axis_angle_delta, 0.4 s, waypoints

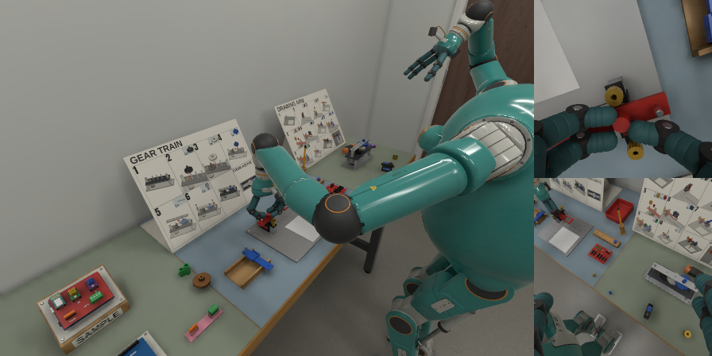R 287 -199 405, 45 44 -78, 61 -79 -9, 126, tips 0 -75 146, 12 74 147, -12 74 147. L 471 401 59, -1 -1 -100, 38 93 -1, 8, tips 0 13 129, 12 -13 131, -12 -12 130. Base. Camera 31 897 589, 57 -64 -51, -76 -65 -2

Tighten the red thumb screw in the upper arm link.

right position: 0.0 0.0 0.0
left position: 0.0 0.0 0.0; rotation: 0.00 0.00 -1.00 7.8; gripper: 0.6; thumb: 0.0 0.0 0.0; index: 0.0 -0.1 -0.1; middle: 0.0 0.5 0.0
